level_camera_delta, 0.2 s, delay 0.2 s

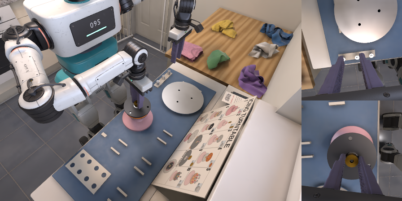R -33 611 472, 0 100 0, -64 0 76, 29. L 148 561 721, 0 100 0, -60 0 -80, 36. Base. Camera 746, 3 78 62, 100 -4 0

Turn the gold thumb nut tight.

R499500500500604500492 L500500500 B500500500
